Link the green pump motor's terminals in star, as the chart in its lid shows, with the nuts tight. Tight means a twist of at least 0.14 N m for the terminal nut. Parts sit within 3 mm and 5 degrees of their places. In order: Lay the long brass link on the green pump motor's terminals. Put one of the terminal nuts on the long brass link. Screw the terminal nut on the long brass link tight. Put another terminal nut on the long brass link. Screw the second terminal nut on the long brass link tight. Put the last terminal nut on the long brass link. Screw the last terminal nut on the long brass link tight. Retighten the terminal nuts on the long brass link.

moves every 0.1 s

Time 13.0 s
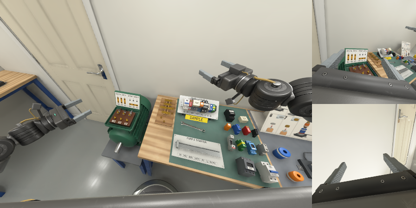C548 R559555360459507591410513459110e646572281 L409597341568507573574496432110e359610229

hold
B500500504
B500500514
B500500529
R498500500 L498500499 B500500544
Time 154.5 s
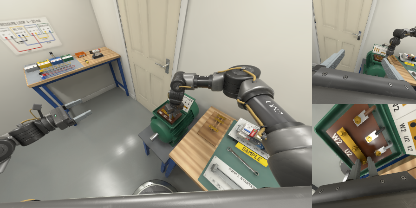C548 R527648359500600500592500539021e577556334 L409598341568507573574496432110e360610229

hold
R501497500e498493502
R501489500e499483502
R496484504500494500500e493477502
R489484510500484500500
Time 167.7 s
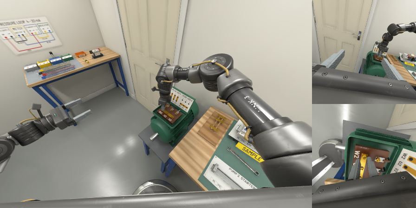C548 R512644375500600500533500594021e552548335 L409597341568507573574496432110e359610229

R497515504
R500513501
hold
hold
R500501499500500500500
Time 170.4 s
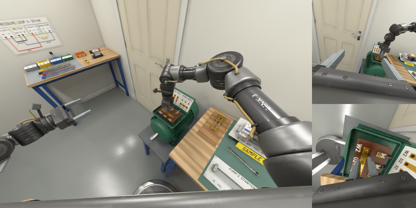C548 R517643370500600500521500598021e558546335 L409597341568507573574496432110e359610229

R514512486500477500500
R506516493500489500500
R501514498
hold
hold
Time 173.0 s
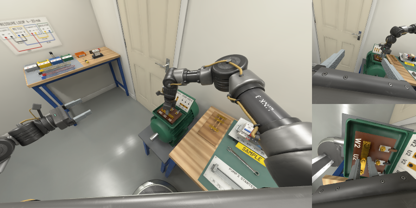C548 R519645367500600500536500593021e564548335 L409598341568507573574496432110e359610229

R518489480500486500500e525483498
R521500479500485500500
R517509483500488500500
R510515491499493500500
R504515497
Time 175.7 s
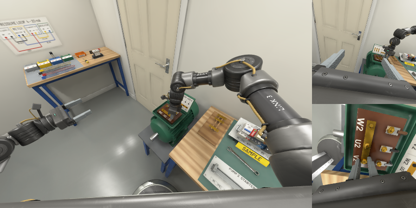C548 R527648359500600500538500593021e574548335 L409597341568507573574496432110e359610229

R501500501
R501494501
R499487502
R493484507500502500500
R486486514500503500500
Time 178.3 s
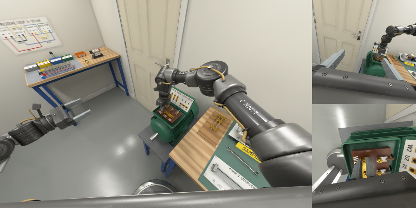C548 R511648375500600500563500578012e550553334 L409597341568507573574496432110e359609229

hold
hold
R501501501500501500510
R501501501500501500509
hold
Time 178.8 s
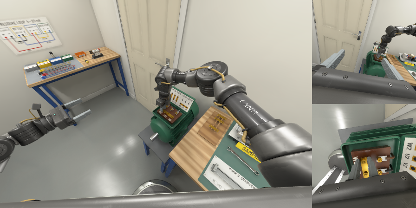C548 R511648375500600500565500576021e550554334 L409597341568507573574496432110e359609229

hold
hold
R501497500
R501492499501499500500
R502485497502495501500
R504481493504491501505
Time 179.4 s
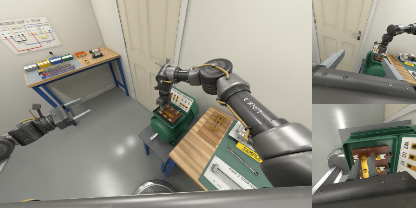C548 R512644374499600502562499579021e553552334 L409597341568507573574496432110e359609229

R506476488507485502500e534474502
R509475483511479502509e540471500
R512474479514472501500e545468497
R514477475516467500505
R515478472518464498500
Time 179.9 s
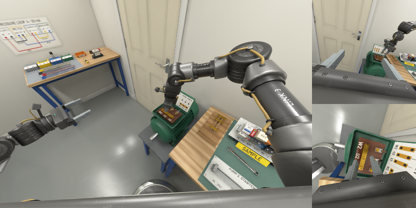C548 R517633365493597522524480595035e572538334 L409597341568507573574496432110e359610229

R515480470520463496505
R515480471520464494500
R514481473519468493503
R512484477517473493500e514484493
R509488481514478493500e509487495
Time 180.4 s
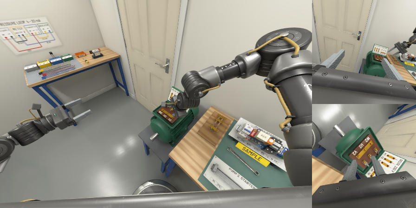C548 R524623353484587546470451582043e585529330 L409597341568507573574496432110e359609229

R506491487510485494500
R504494492507491496500
R503497496504495498500
hold
hold
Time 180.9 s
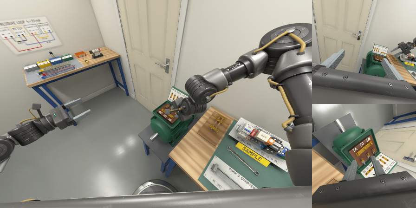C548 R525621349482584552458446573043e586527329 L409597341568507573574496432110e359609229

R500500500
hold
hold
hold
hold
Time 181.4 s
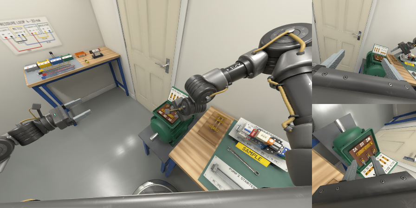C548 R525621349482584551458446573043e586527329 L409597341568507573574496432110e359609229

hold
hold
hold
hold
hold
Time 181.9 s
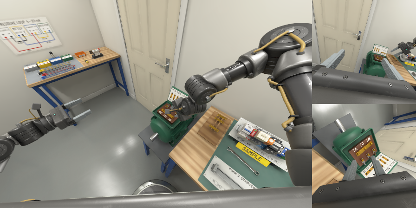C548 R525621349482584551458446573043e586527329 L409597341568507573574496432110e359609229

done
